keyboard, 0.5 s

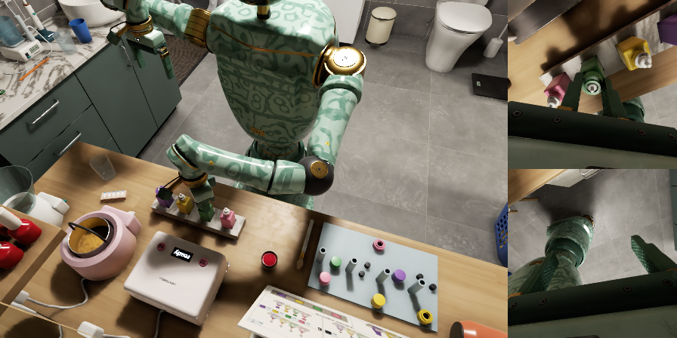R -326 521 809, 0 100 0, -84 0 54, 110. L -169 709 434, 0 100 -1, -47 1 88, 29. Base. Camera 805, -3 79 61, 100 4 0

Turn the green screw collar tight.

L> e48 x10
